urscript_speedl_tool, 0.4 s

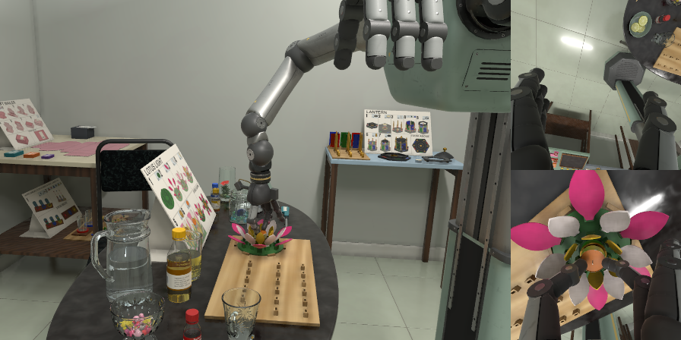R 32 460 1253, 5 100 7, 55 -9 83, 19, tips 0 -21 144, 23 90 139, 0 16 146, -23 89 140. L 106 -20 428, 0 100 0, -13 0 99, 126, tips 0 76 145, 23 -74 147, 0 -74 147, -23 -74 147. Base. Camera 530, 1 22 98, 100 -3 0

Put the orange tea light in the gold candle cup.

speedl(in_tool([-0.001, -0.006, 0.011, -0.01, 0.00, 0.00]), a=5) # right
rq_move(247) # right
set_thumb([0.000, 0.000, 0.000]) # right
set_index([0.000, 0.000, 0.000]) # right
set_middle([0.000, 0.000, 0.000]) # right
set_ring([0.000, 0.000, 0.000]) # right
speedl(in_tool([0.000, -0.001, 0.000, 0.00, 0.00, 0.00]), a=5) # left
rq_move(0) # left
set_thumb([0.000, 0.000, 0.000]) # left
set_index([0.000, 0.000, 0.000]) # left
set_middle([0.000, 0.000, 0.000]) # left
set_ring([0.000, 0.000, 0.000]) # left
set_base([0.000, 0.000, 0.000])
